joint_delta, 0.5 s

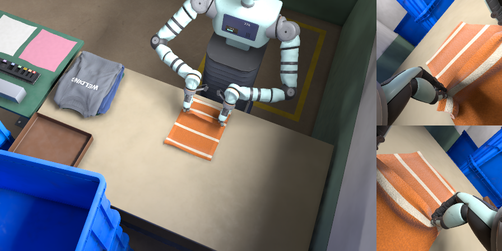R joints 45 41 -60 107 53 -93 99, 466 -120 854, -8 0 -100, 100 0 -8, 0, tips 12 32 105, 18 40 104, 3 43 107. L joints 46 32 -59 103 52 -99 101, 464 75 855, -8 0 -100, -100 0 8, 0, tips 12 -33 104, 18 -42 105, 1 -43 105. Torso joints 301. Base. Camera 1490 206 2671, -45 -14 -88, -38 93 5

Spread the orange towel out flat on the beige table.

R499486493457482535475500t504532483i498484491m501486492 L507495481459480549482500t504471485i498520489m503509495
